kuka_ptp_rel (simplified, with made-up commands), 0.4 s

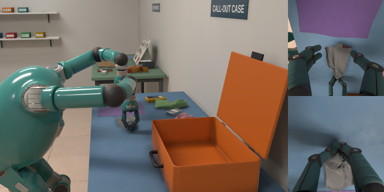R joints 117 51 -78 103 -86 87 78, 492 -63 822, 0 -1 -100, -100 0 0, 0, tips 0 -4 146, 12 1 147, -12 7 148. L joints 126 70 -78 113 -74 90 71, 470 153 904, 0 0 -100, 100 1 0, 74, tips 0 46 145, 12 -45 147, -12 -45 147. Torso joints 343. Base. Camera 346 -1591 1419, 13 95 -27, 99 -14 -1

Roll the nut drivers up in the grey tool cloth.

R: PTP_REL {A1 0.71, A2 0.44, A3 0.97, A4 -0.12, A5 1.29, A6 0.75, A7 -0.32}
R: GRIP(0.4)
L: GRIP(75.1)
